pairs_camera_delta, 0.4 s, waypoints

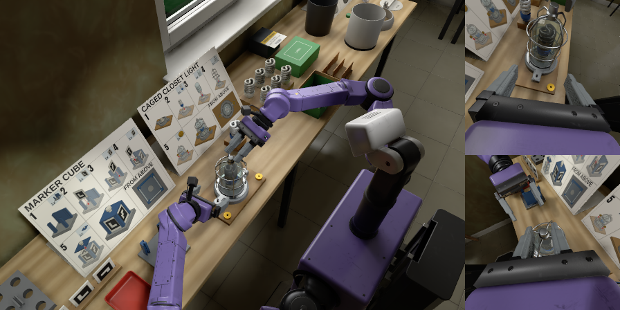R 3 -3 1212, -65 74 15, -60 -62 50, 35. L -66 130 1196, 41 -20 89, 87 38 -31, 94. Base. Camera 1153, -1 -63 -78

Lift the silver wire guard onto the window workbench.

R: position x=-7 y=+8 z=+1 rotation rx=-0.1 ry=-0.4 rz=+0.4 | L: position x=+0 y=+0 z=+0 rotation rx=-0.1 ry=-0.1 rz=-0.1 grip=+1 | base forward=+0 left=+0 turn_left=+0.0
